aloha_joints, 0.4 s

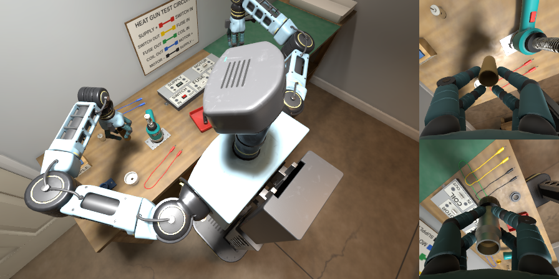R joints 102 70 -82 77 90 -110 -140, 477 -475 302, 0 0 -100, -84 54 0, 7, tips 19 -12 129, 19 11 129, -19 11 129, -19 -12 130. L joints 101 39 -99 90 -82 88 -69, 520 174 202, 1 0 -100, -47 -88 0, 24, tips 18 20 131, 19 -21 131, -19 -13 129, -19 13 129. Torso joints 722. Base. Camera -34 214 887, 35 -35 -87, -72 -70 -1
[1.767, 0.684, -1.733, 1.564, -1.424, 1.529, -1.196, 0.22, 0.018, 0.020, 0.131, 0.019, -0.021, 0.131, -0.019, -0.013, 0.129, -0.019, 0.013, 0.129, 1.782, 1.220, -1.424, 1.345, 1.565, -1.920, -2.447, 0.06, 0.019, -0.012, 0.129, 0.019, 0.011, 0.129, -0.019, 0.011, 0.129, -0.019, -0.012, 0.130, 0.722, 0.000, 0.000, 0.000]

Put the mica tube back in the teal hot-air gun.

[1.885, 0.440, -1.655, 1.440, -1.299, 1.656, -1.062, 0.08, 0.018, 0.014, 0.129, 0.019, -0.012, 0.129, -0.019, -0.013, 0.129, -0.019, 0.013, 0.129, 1.783, 1.220, -1.424, 1.346, 1.565, -1.921, -2.447, 0.00, 0.017, -0.003, 0.125, 0.020, -0.006, 0.120, -0.018, -0.005, 0.121, -0.018, 0.006, 0.120, 0.722, 0.000, 0.000, 0.000]
